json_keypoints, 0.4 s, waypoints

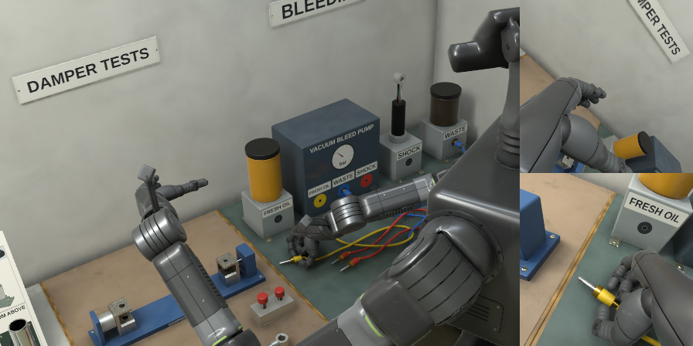R 532 -148 -4, 14 33 -93, 92 -40 0, 11, tips 17 29 107, 17 66 108, 6 43 75, -10 40 66, -21 39 60. L 589 141 387, 14 -97 -17, -96 -18 21, 96, tips 15 12 123, 21 -106 124, 4 -106 125, -13 -107 122, -28 -104 102. Base. Camera -274 889 1124, 55 -63 -54, -79 -61 -8
{"right": {"points": [514.8, -187.9, 108.5, 517.5, -142.2, -3.5, 545.8, -154.4, -3.6], "thumb": [17.4, 28.5, 106.6], "index": [17.4, 65.6, 107.9], "middle": [5.9, 43.1, 74.6], "ring": [-10.0, 40.2, 66.1], "little": [-21.4, 39.3, 59.6]}, "left": {"points": [571.8, 258.4, 407.4, 532.9, 131.2, 398.8, 644.5, 151.7, 374.5], "thumb": [15.0, 12.0, 123.1], "index": [21.1, -105.6, 124.2], "middle": [4.0, -106.2, 125.3], "ring": [-12.6, -106.9, 121.5], "little": [-28.2, -104.4, 102.2]}, "base": [0.0, 0.0, 0.000]}

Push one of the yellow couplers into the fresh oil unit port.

{"right": {"points": [514.8, -187.9, 108.4, 517.3, -142.1, -3.6, 546.0, -154.5, -3.7], "thumb": [17.4, 28.8, 106.9], "index": [17.0, 65.6, 107.9], "middle": [5.8, 43.0, 74.7], "ring": [-10.1, 40.2, 66.1], "little": [-21.2, 39.4, 59.7]}, "left": {"points": [571.8, 258.4, 407.4, 532.9, 131.2, 398.7, 644.5, 151.7, 374.5]}, "base": [0.1, 0.1, 0.000]}
